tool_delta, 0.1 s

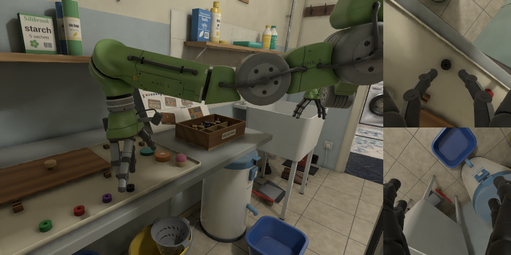R 652 269 1139, 0 100 0, -100 0 -8, 126, tips 18 -74 147, 18 74 147, -18 74 147, -18 -74 147. L -127 266 472, 17 99 -2, -13 0 -99, 126, tips 18 104 128, 18 -103 128, -18 -23 154, -18 27 154. Base. Camera 331, 1 31 95, 100 -5 0

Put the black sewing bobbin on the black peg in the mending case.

R500500500500500500500 L499500509499501500500t500499501i500500500m500499500r500502500 B500500500
